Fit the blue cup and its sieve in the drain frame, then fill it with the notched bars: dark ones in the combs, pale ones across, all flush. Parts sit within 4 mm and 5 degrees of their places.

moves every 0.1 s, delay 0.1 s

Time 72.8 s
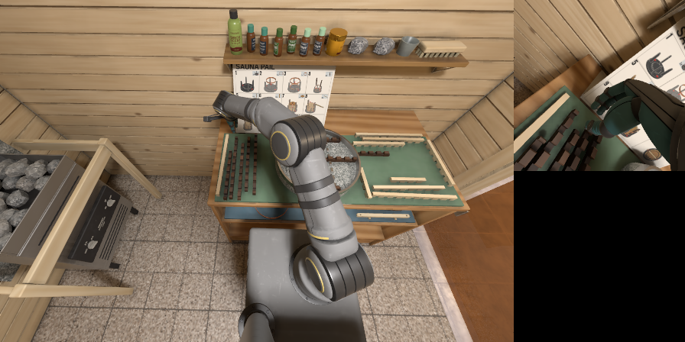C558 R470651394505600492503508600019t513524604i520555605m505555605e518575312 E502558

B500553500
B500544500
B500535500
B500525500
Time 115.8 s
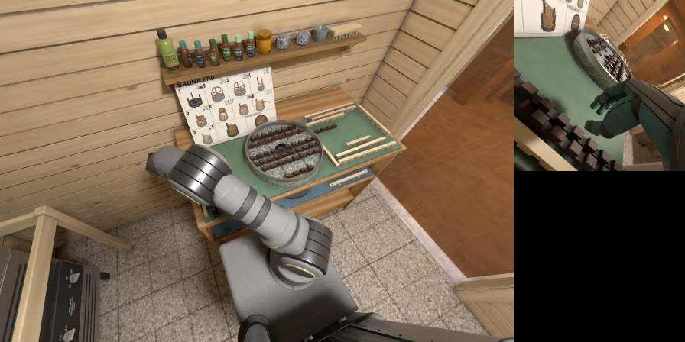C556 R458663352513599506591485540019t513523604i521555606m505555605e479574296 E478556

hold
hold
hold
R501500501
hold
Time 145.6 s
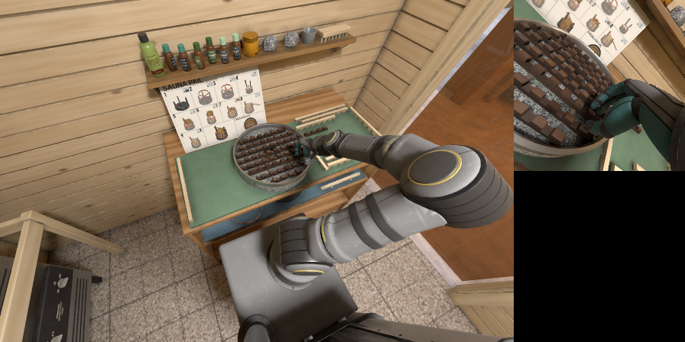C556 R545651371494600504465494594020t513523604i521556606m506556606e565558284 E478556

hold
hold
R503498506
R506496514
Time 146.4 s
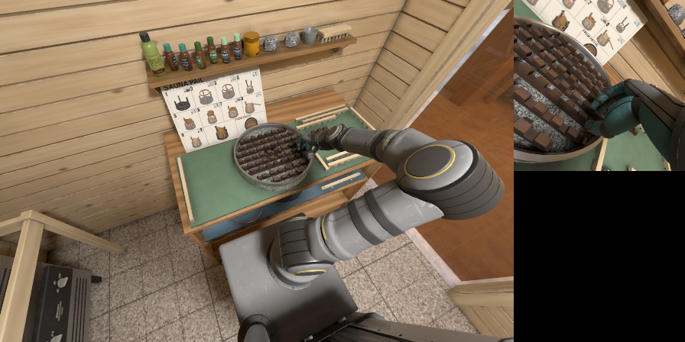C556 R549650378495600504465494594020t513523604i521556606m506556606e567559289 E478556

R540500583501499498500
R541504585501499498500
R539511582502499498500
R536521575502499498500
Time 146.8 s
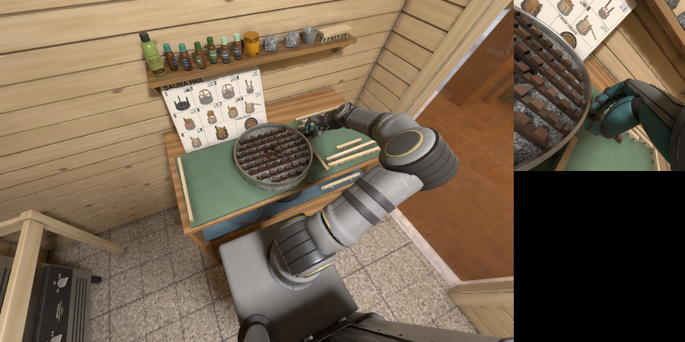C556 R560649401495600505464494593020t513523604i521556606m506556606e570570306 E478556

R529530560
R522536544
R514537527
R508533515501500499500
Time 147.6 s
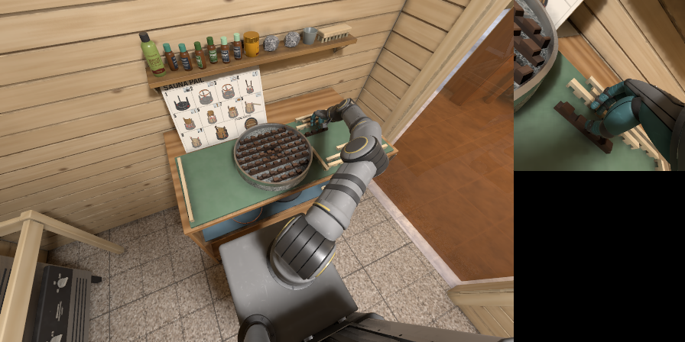C556 R572665425497600506462493592020t513523604i521556606m506556606e568598327 E478556

hold
hold
R499504500
R499508499500500499500
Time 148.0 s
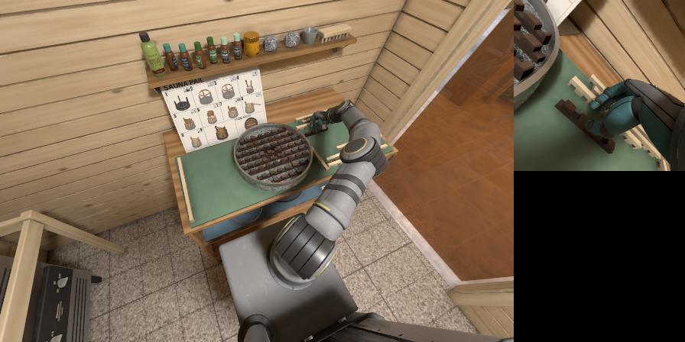C556 R572666425497600506462493592020t513523604i521556606m506556606e568598327 E478556

R499512499
R499514500
R499513500
R500510500
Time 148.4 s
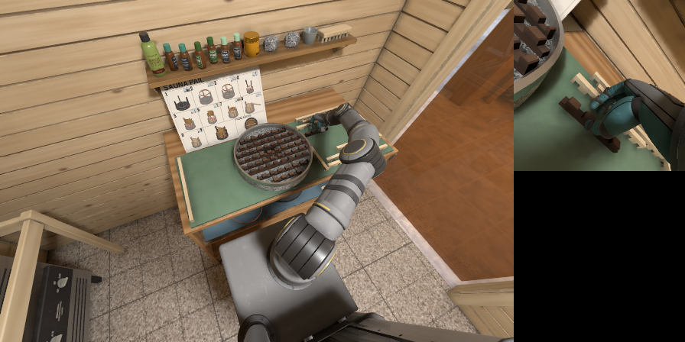C556 R572670425498600506462493592020t513523604i521556606m506556606e568599327 E478556

R500506500
hold
hold
hold
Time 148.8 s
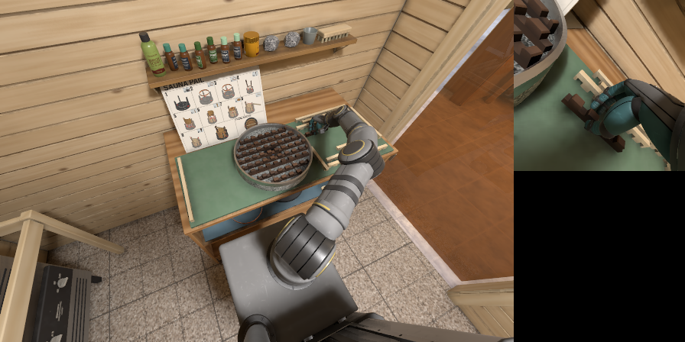C556 R572672425498600506462493592020t513523604i521556606m506556606e568601327 E478556

hold
Rt500504500i499494500m500494500
hold
Rt500504500i500494499m500494499
Rt500504500i500494499m500494499
Rt500499500i500494500m500499500
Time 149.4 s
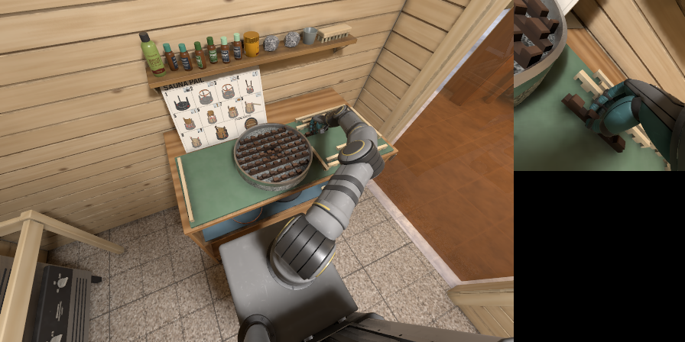C556 R572672425498600506462493592012t513526604i520550606m506550606e568601327 E478556

Rt500505498i499498499m499498499
Rt501512496i499496498m499496498
Rt502518494i498495497m499493497
Rt502516495m500493497
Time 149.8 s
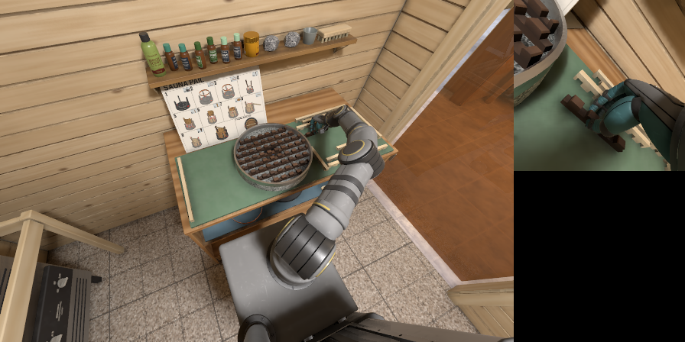C556 R572672425498600506462493592009t513527604i520548605m505549605e568601327 E478556

Ri499492497
Ri499492497m500492496
hold
hold
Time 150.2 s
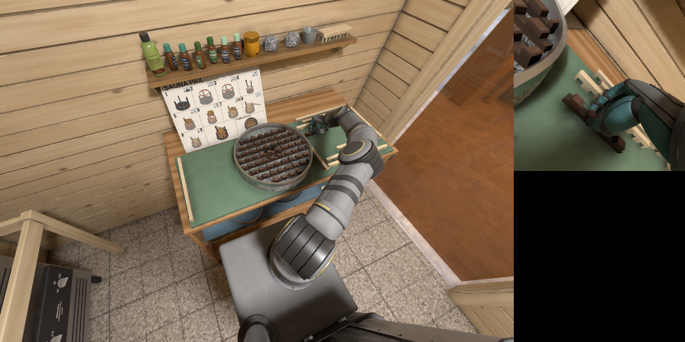C556 R572672425498600506462493592008t513528604i520549605m506549605e568601327 E478556

hold
R500497500
R500492500
R499481500
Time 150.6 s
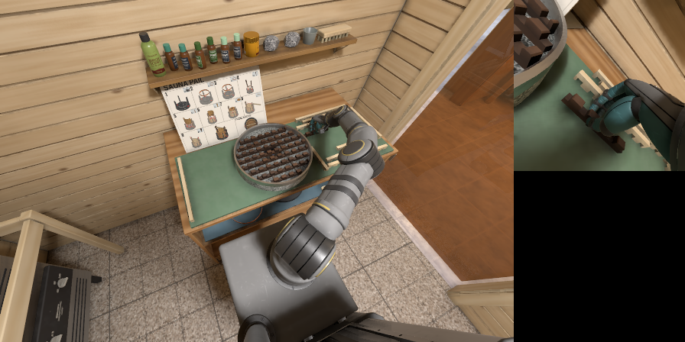C556 R572672425498600506462493592008t513528604i520549605m506549605e568601327 E478556

R498468500
R488457499
R471452497
R449458494
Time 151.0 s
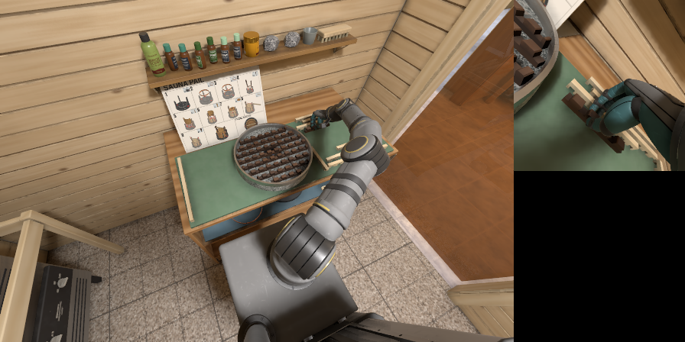C556 R571663425498600507462493592008t513528604i520549605m506549605e568596326 E478556

R428472491
R414486490
R407495489
R406498489500500499500
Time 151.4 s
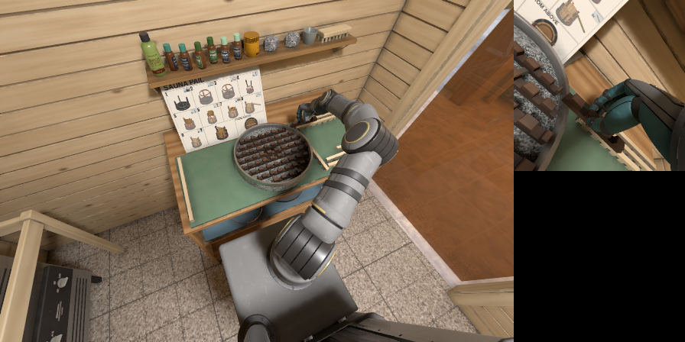C556 R550654423498600507462493592008t513528604i520549605m506549605e563582324 E478556

R408500488
R414501489
R422501490
R433502492
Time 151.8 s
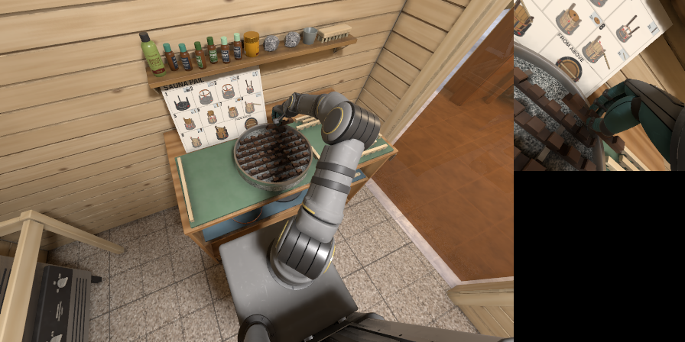C556 R522654420499600507462494592008t513528604i520549605m506549605e549572326 E478556

R445503493
R459505495
R474505497
R486505498
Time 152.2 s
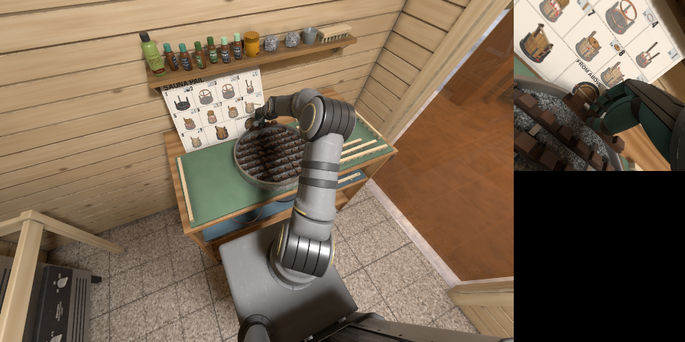C556 R505655418499600507462494592008t513528604i520549605m506549605e537569327 E478556

hold
R498502500
hold
hold
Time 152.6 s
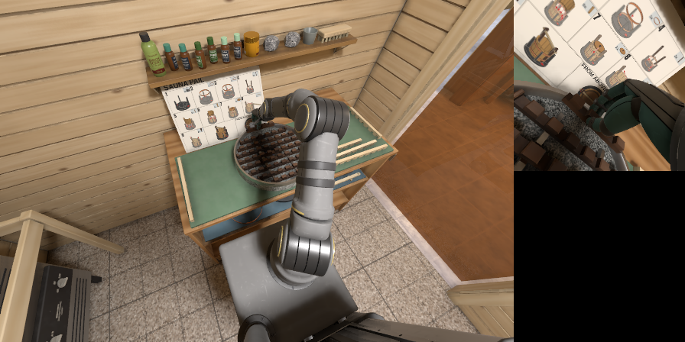C556 R503656418499600507462494592008t513528604i520549605m506549605e534569328 E478556

hold
R500501501500499499500
R501502501499499498500
R501503501
R501504501
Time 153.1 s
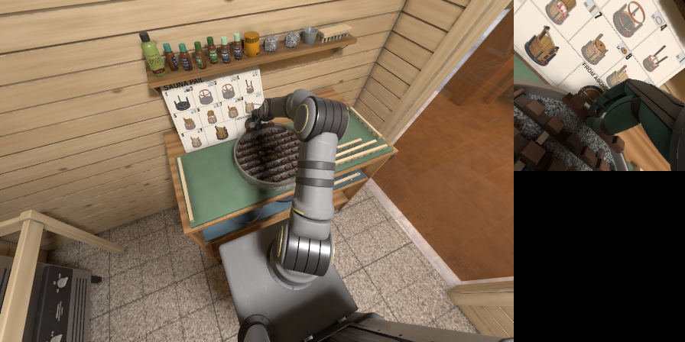C556 R503657418500600506462494592008t513528604i520549605m506549605e534569328 E478556

R500506500
R500509500
R500510500
R500510500
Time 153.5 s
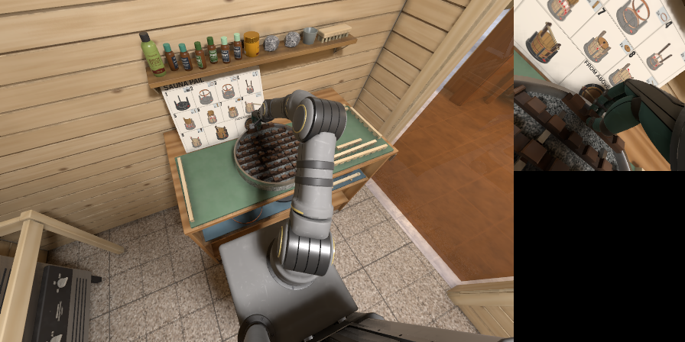C556 R503659418501600506461495592008t513528604i520549605m506549605e533570329 E478556

R501510500
R501509500
R501508500
R500506500
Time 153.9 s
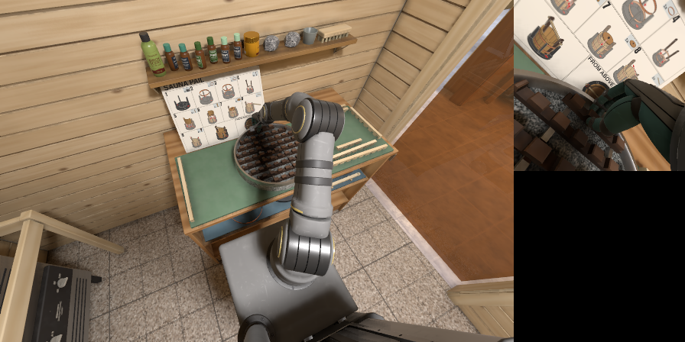C556 R503662418501600506461495592008t513528604i520549605m506549605e533572330 E478556

hold
hold
hold
hold
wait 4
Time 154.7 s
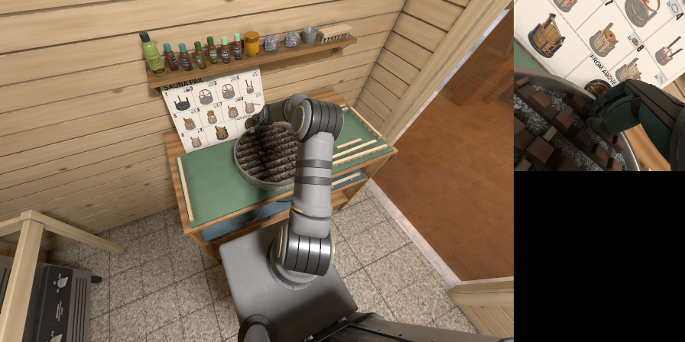C556 R503663418501600506461495592008t513528604i520549605m506548605e533572331 E478556

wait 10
Rt500512496i499494498m499495498
Rt500505499i500498499m500498499
Rt500499500i500501500m500501500
Rt500499500i500501500m500501500
Rt500499500i500502500m500502500
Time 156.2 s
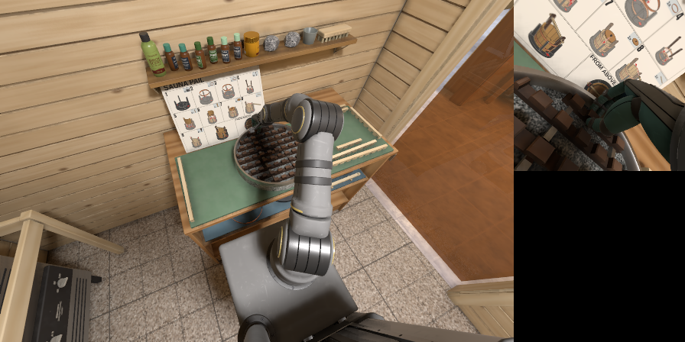C556 R503663418501600506461495592010t513527604i520549605m506549605e533572331 E478556

Rt500498500i500503500m500503500
Rt500497500i500503500m500504500
Rm500505500
Rt500499500
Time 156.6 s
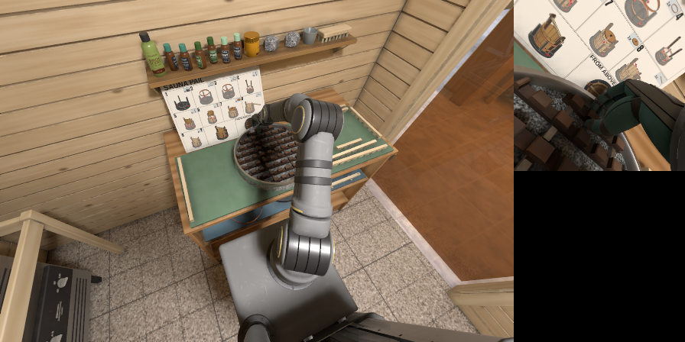C556 R503663418501600506461495592015t513524604i520552605m506550604e533572331 E478556

Rt500501500i500501500m501504501
Rm501503501
hold
R500500501m501503501
R500498501
R500496501
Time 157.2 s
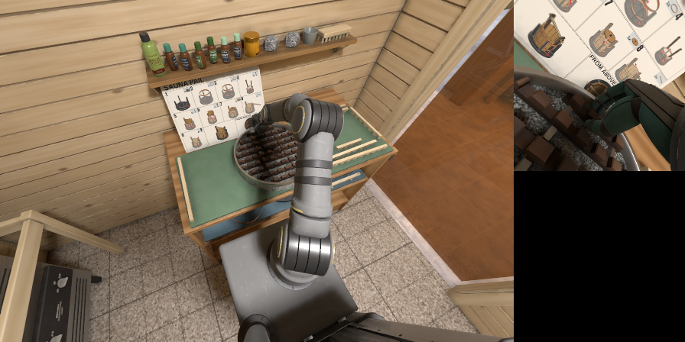C556 R503663418501600506462495592017t513524604i520554605m506553604e533572331 E478556

R500492500m500503502
R502488500
R516483496498500499500i500501500m499501500
R535480493496500498500m499500499
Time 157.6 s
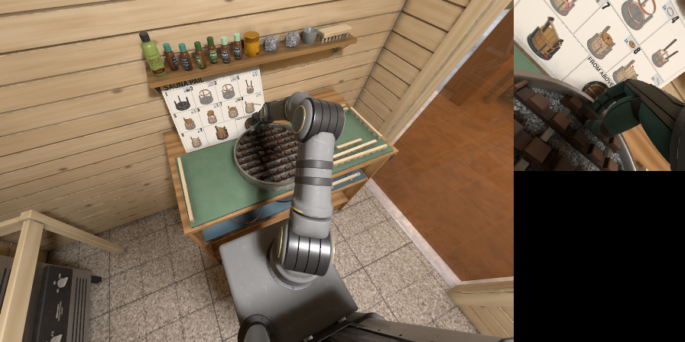C556 R503661418501600506461495592018t513524604i520554605m507556606e533571330 E478556

R558481488494500498500t500499500
R575486485492500497500i500501500
R586492482491500497500
R591496480490500497500
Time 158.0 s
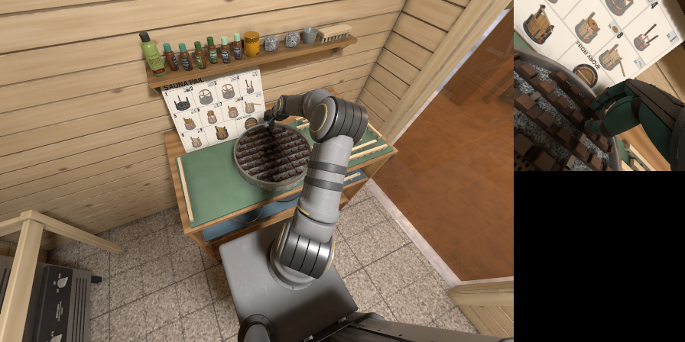C556 R520655414503600500462501592019t513523604i520555605m506556605e542568326 E478556

R593498480492500498500
R594499479494500498500e547510480
R594500479497500500500e548513477
R595500478500500501500
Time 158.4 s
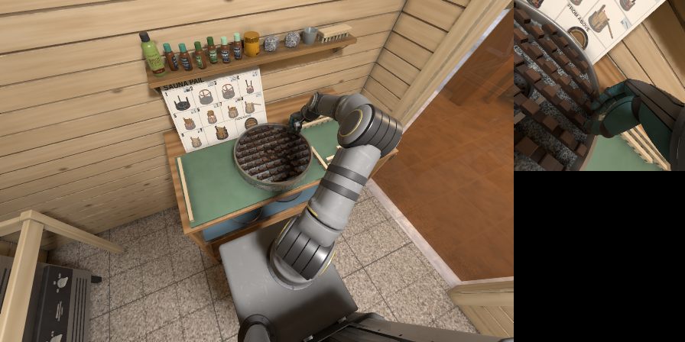C556 R548655408506599492462510592020t513523604i520555605m506556605e555569320 E478556

R595500478503499503500
R594500478506499504500
R592502478509499504500
R589506478510500504500
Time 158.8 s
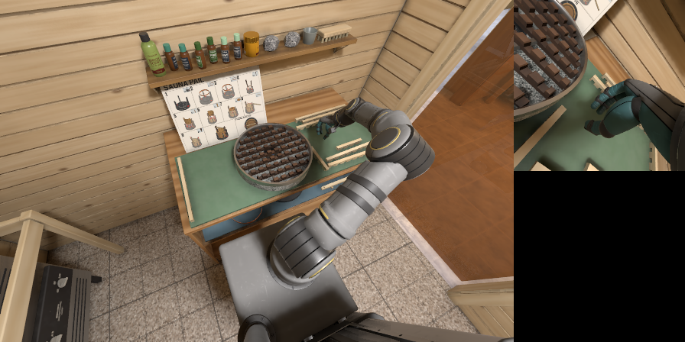C556 R577655401503600495461506592020t513523604i520555605m506556605e570575312 E478556

R579512480509500504500
R567517484508500504500
R548522488
R532524493504500501500
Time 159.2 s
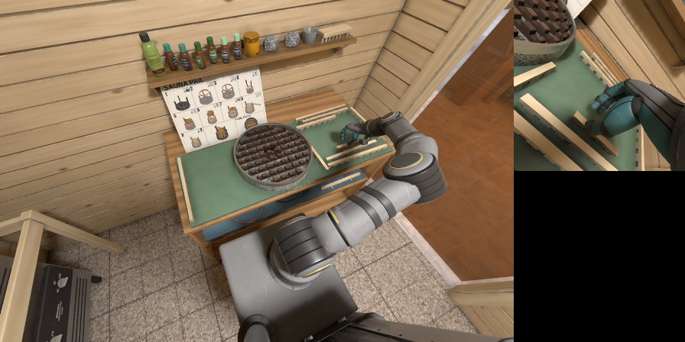C556 R601658395498600504460495592020t513523604i520555605m506556605e581585305 E478556

R517521496
R508516499501501500500
R503510500
hold
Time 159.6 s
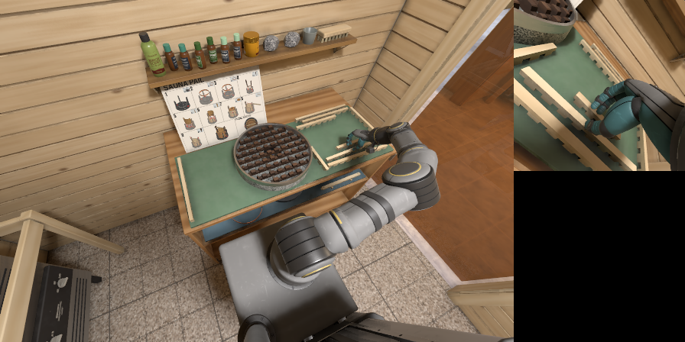C556 R607665394497600507460493592020t513523604i520555605m506556605e584593304 E478556

R499502500500500500500
hold
hold
hold
R499503501
